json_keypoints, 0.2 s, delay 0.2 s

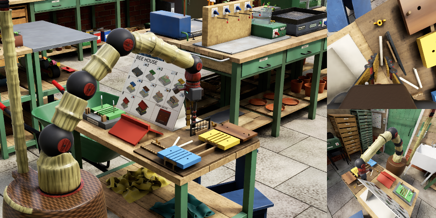R 721 -16 47, 0 0 -100, -37 -93 0, 20. Base. Camera -760 -1544 952, 60 71 -37, 76 -65 -1
{"arm": {"points": [721.5, -15.9, 166.8, 728.6, 2.4, 46.8, 714.1, -34.4, 46.9]}, "base": [0.0, 0.0, 0.000]}

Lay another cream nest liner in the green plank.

{"arm": {"points": [720.6, -16.1, 162.0, 727.6, 2.2, 41.9, 713.1, -34.5, 42.0]}}
